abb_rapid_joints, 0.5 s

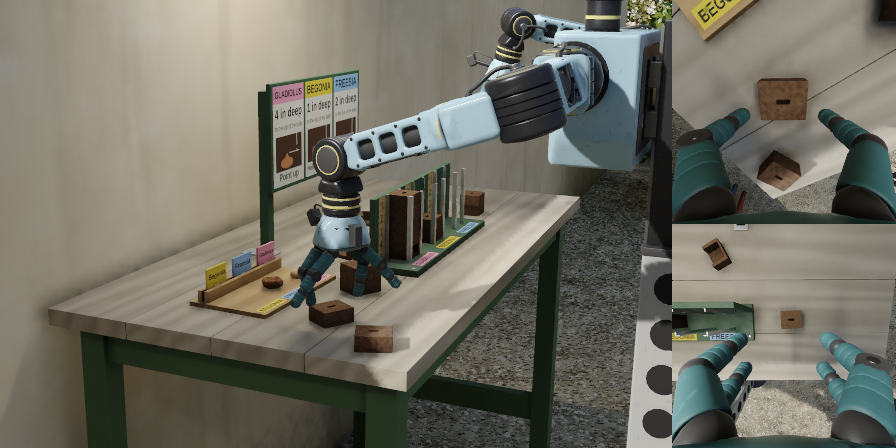R joints 86 104 -69 136 -85 88 -57, 351 -368 239, 26 0 -97, 0 -100 0, 74, tips 19 -45 131, 19 45 131, -19 45 131, -19 -45 131. L joints 87 97 -106 110 -96 72 -109, 350 469 50, 0 0 -100, -55 -84 0, 70, tips 18 43 131, 19 -43 131, -19 -92 115, -19 92 115. Torso joints 708. Base. Camera -214 1718 498, 41 -88 -24, -91 -42 0
T_ROB_R: MoveAbsJ [85.7,104.5,-69.0,136.4,-85.4,88.0,-57.3], vmax, fine, tool0;
T_ROB_R: g_MoveTo 74.3;
T_ROB_R: Set_thumb [18.7,-45.3,131.0];
T_ROB_R: Set_index [18.6,45.3,131.2];
T_ROB_R: Set_middle [-18.6,45.5,130.6];
T_ROB_R: Set_ring [-18.6,-45.4,131.3];
T_ROB_L: MoveAbsJ [86.8,97.2,-106.1,110.1,-96.2,71.7,-109.4], vmax, fine, tool0;
T_ROB_L: g_MoveTo 70.4;
T_ROB_L: Set_thumb [18.3,43.4,131.2];
T_ROB_L: Set_index [18.6,-43.2,130.8];
T_ROB_L: Set_middle [-18.6,-92.3,114.9];
T_ROB_L: Set_ring [-18.6,92.0,115.3];
Set_torso [707.8];
Set_base [0.0,0.0,0.0];

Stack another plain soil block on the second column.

T_ROB_R: g_MoveTo 74.4;
T_ROB_R: Set_thumb [18.7,-45.5,131.0];
T_ROB_R: Set_index [18.6,45.3,131.1];
T_ROB_R: Set_middle [-18.6,45.6,130.6];
T_ROB_R: Set_ring [-18.6,-45.3,131.4];
T_ROB_L: MoveAbsJ [86.3,96.0,-106.6,109.3,-96.4,70.7,-108.5], vmax, fine, tool0;
T_ROB_L: g_MoveTo 69.9;
T_ROB_L: Set_thumb [18.3,43.2,131.2];
T_ROB_L: Set_index [18.6,-43.4,130.8];
T_ROB_L: Set_middle [-18.6,-91.7,114.5];
T_ROB_L: Set_ring [-18.6,91.3,115.7];
Set_base [0.0,-0.1,0.0];
